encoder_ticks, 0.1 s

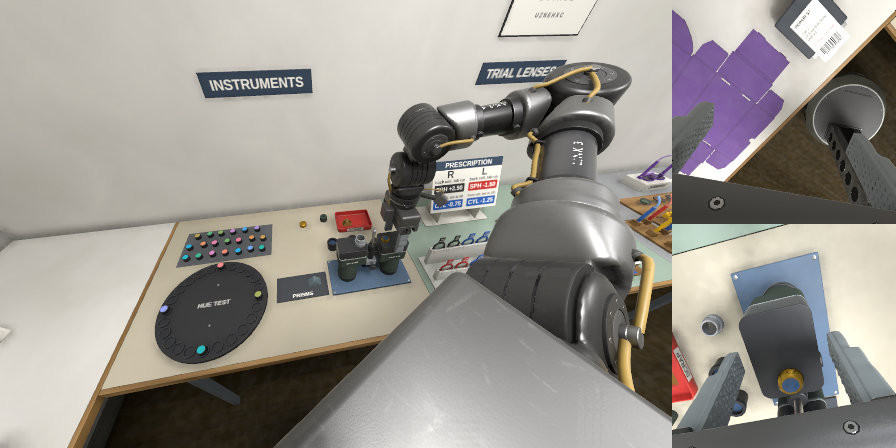R joints 139 70 -139 137 -77 9 -90, 338 -433 1015, 0 0 -100, -88 48 0, 70. L joints -3 142 2 102 -73 50 112, 372 528 1269, 0 0 -100, 0 -100 0, 110. Torso joints 764. Base. Head -39 44. Camera 115 -52 1464, 56 -45 -70, -63 -78 0
3625,2843,465,3609,1168,2145,1028,70,2015,3665,2074,3206,1216,2617,3325,110,764,0,0,2048,1605,2549

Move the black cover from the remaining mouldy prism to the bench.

3586,2845,461,3605,1190,2107,1024,70,2015,3664,2074,3206,1216,2617,3325,110,764,0,0,2048,1606,2549
